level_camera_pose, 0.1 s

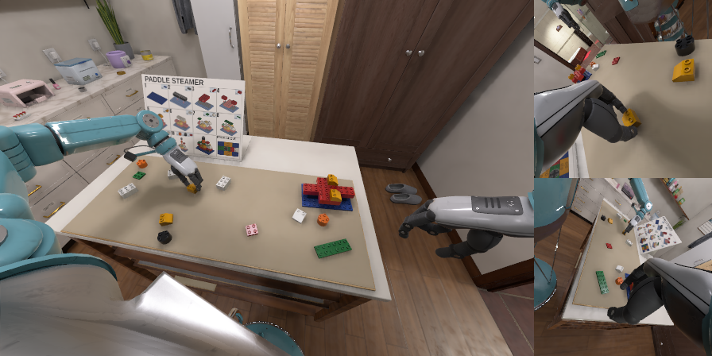R 284 314 136, 0 100 0, -80 0 59, 27, tips 15 18 124, 15 76 126, 6 44 74. L -256 464 401, 0 100 0, -91 0 42, 18, tips 16 -24 125, 16 -71 126, 6 -43 74. Base. Head 27 47. Camera 496, 0 73 68, 100 0 0
R571579284500600500420500559027t500500500i500500500m500500500 L436616350500600500409500542018t500500500i500500500m500500500 B500500500 E500500

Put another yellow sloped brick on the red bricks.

Rm500500499 L436616350500600501409500542001t499495500i499506500 E499500
